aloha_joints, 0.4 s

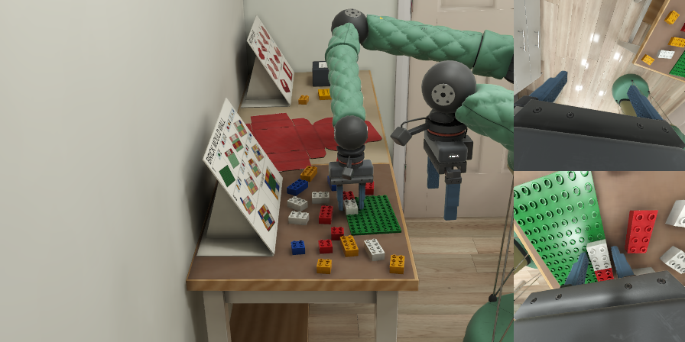R joints 103 18 -109 108 -82 72 -3, 655 104 25, 0 1 -100, 100 0 0, 43. L joints 119 86 -92 111 -78 115 -153, 562 612 312, 0 0 -100, 0 -100 0, 110. Torso joints 487. Camera 870 1673 894, 2 -90 -43, -100 1 -6
[2.076, 1.504, -1.598, 1.932, -1.365, 1.999, -2.670, 1.00, 1.804, 0.313, -1.902, 1.886, -1.439, 1.249, -0.057, 0.40, 0.487]

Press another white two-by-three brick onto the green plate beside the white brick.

[2.076, 1.503, -1.597, 1.930, -1.365, 2.000, -2.670, 1.00, 1.826, 0.328, -1.884, 1.849, -1.397, 1.279, -0.238, 0.40, 0.486]
